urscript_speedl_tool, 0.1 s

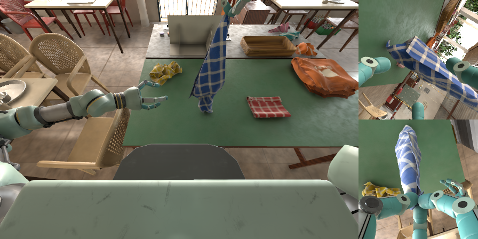R 140 119 414, -18 98 0, -82 -15 -56, 0, tips 0 -9 143, 6 5 141, -5 6 141. L -89 399 371, 81 34 47, -28 -47 84, 79, tips 0 48 147, 41 -24 147, -41 -24 147. Base. Head 0 58. Camera 1389, 0 85 53, 100 0 0

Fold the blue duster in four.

speedl(in_tool([0.000, 0.000, 0.000, 0.00, 0.00, 0.00]), a=5) # right
rq_move(216) # right
set_thumb([0.000, 0.000, 0.000]) # right
set_index([0.000, 0.000, 0.000]) # right
set_middle([0.000, 0.000, 0.000]) # right
speedl(in_tool([0.000, 0.000, 0.000, 0.00, 0.00, 0.00]), a=5) # left
rq_move(112) # left
set_thumb([0.000, 0.000, 0.000]) # left
set_index([0.000, 0.000, 0.000]) # left
set_middle([0.000, 0.000, 0.000]) # left
set_base([0.000, 0.000, 0.00])
set_head([0.00, 0.00])
